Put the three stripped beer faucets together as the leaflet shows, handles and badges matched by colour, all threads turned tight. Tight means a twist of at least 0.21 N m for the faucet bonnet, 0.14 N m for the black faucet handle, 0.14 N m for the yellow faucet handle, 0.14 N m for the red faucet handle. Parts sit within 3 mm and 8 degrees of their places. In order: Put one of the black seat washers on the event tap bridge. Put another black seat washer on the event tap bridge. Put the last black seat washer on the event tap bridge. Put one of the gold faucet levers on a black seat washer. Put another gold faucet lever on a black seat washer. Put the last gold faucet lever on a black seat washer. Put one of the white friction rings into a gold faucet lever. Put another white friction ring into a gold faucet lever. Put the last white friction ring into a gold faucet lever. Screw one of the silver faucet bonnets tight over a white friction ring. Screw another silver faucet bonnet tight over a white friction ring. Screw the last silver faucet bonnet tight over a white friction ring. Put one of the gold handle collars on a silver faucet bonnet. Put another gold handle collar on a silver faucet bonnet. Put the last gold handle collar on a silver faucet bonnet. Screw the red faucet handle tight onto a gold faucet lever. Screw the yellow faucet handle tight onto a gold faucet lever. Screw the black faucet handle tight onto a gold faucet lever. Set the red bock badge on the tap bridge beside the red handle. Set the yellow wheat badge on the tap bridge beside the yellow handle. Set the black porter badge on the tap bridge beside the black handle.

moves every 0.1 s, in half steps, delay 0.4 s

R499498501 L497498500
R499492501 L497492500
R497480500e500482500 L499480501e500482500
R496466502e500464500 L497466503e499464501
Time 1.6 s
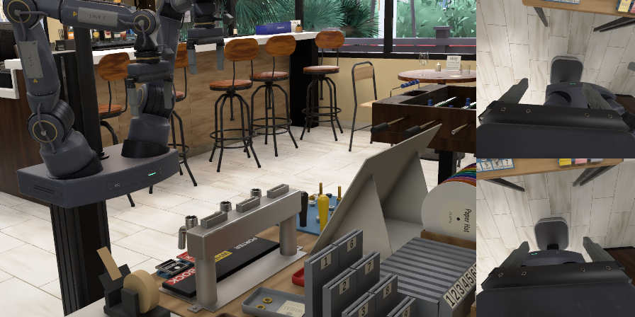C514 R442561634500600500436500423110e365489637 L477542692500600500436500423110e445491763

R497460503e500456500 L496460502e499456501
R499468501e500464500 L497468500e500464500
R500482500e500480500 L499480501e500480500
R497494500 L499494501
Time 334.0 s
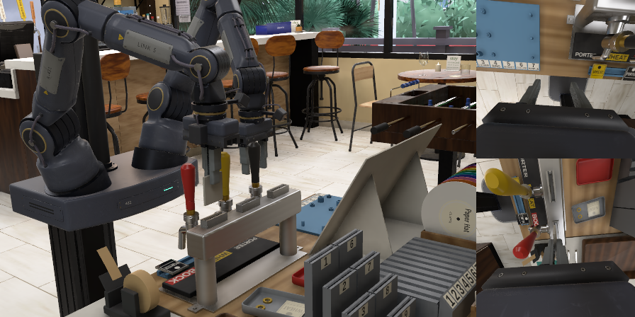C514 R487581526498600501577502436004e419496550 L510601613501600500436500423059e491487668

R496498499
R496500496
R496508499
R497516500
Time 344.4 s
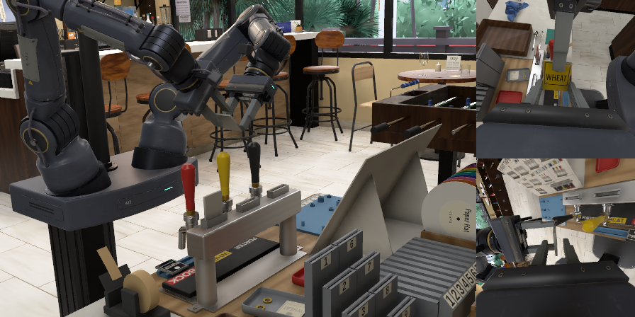C514 R493555566545570555456571445030e398484559 L497561571456571445422500563050e515508680

R496498502500500500470
hold
hold
hold
hold
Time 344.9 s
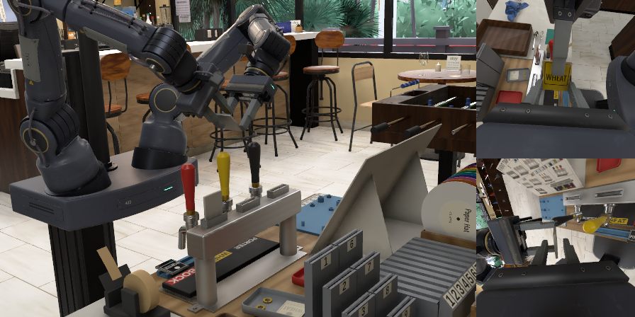C514 R494556566545570555456571445030e399485559 L497561571456571445422500563050e515508680

hold
hold
hold
L497498500500500500510
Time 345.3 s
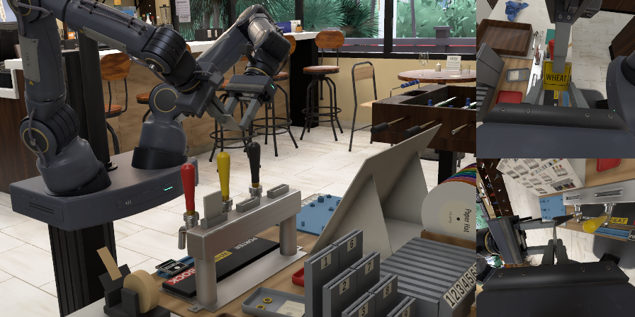C514 R494556567545570555456571445005e399485559 L497561571456571445422500563050e515508680

L497498500500500500509
hold
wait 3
L502492507
L510480516
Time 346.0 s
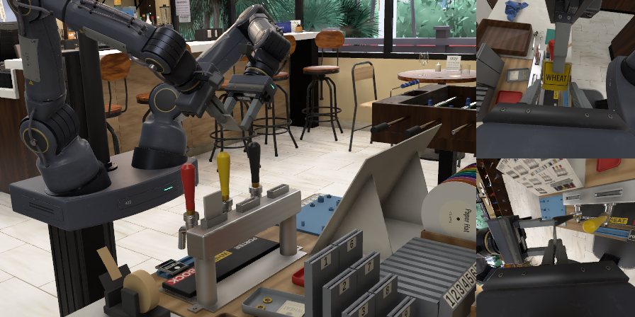C514 R494556566545570555456571445004e399485559 L497561570456571445422500563059e515508680

R504496496497496500500 L521478534504490498500e481486531
R512492487495488503500 L530486553511472494500
R520490475486468507500 L534512573522448487500
R523490465472438513500 L534546589536424484500
R523502456463422515500 L531572594543414487500
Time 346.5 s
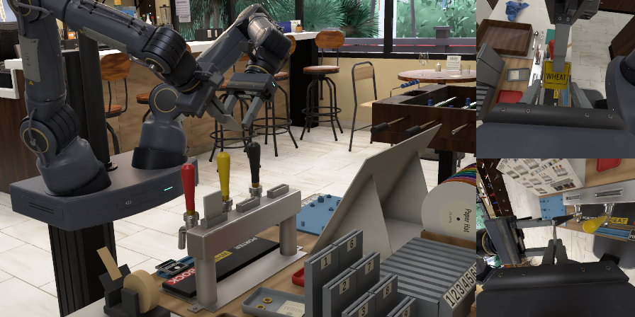C514 R494556566545570555456571445004e400485559 L499559573456571445422500562059e513506684

R521518452461422511500 L524580588544414496500
R520530456461424505500 L516582578543416503500
R516542464459422498500 L509588572543416509500
R511554470458420493500 L504594568541416514500
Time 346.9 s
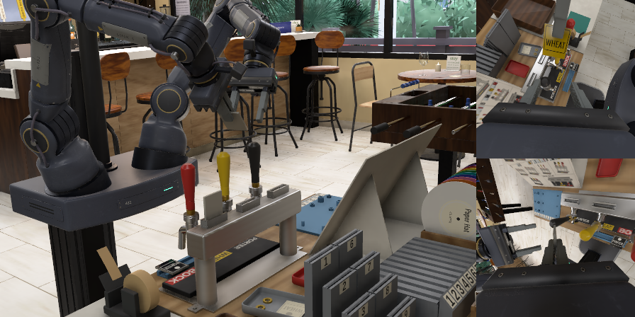C514 R498554561526579556469561427004e412489556 L505563587483583447404499529059e495493691

R507560474461418484500 L502590552537422519500e566528446
R504564480462416480500 L497584537531430519500e570536445
R503562487470432479500 L494560519518454513500
R502560494481452483500 L495536509507478507500
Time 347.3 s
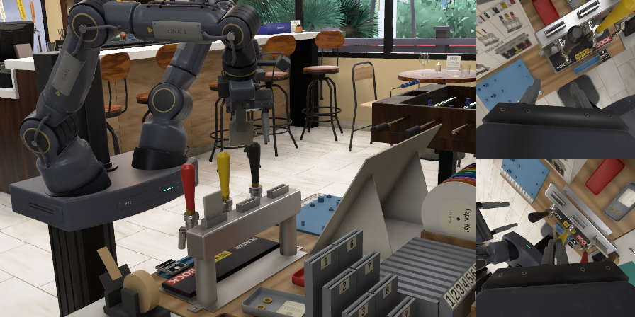C514 R503560552494594535517535408004e432500557 L510582605508596475406498465059e487487686

R500544497491476489500 L496514502
R497530500 L497504500500498500500
R497514500
R497504500500500500500
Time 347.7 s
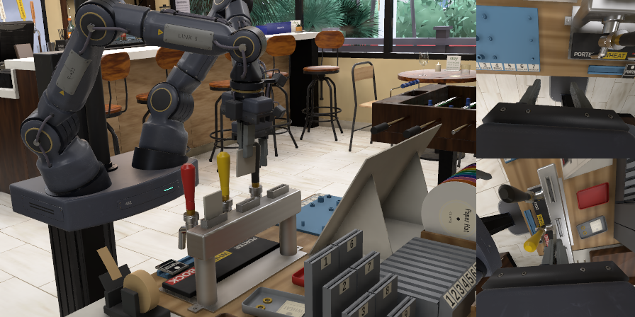C514 R505576547497600503573504431004e431498560 L510600613501600499436500424059e500494675

hold
hold
R496498499
R494500498500498500500
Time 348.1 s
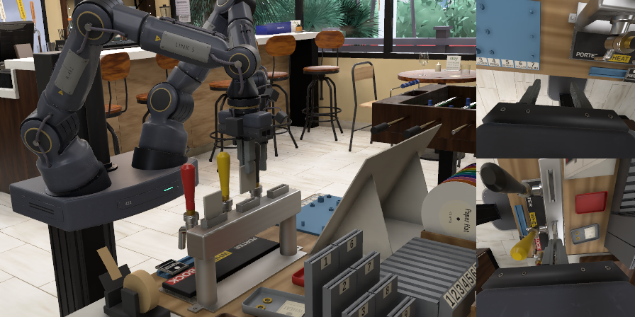C514 R505582547500600500577500437004e431498559 L510602613500600500437500422059e501494675

R494508498
R497514500
R499520501
R497524500e511506502
R497522500
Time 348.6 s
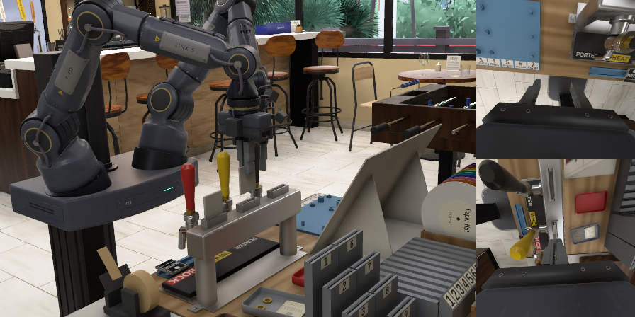C514 R504582546500600500578500437004e431498559 L510601613500600500437500423059e501494675

R499518501
R497514500
R497508500
R497502500
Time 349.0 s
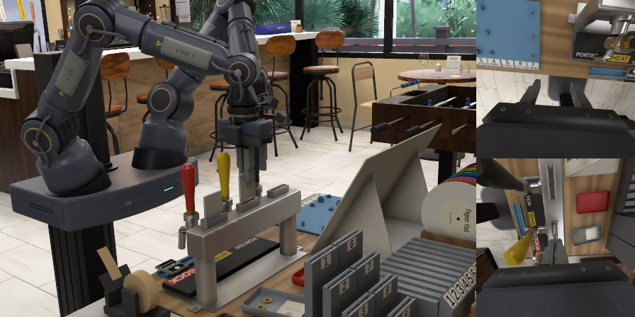C514 R504586546500600500578501437004e432499559 L510601613500600500437500423059e501494675

hold
hold
R497498500500500500526
hold
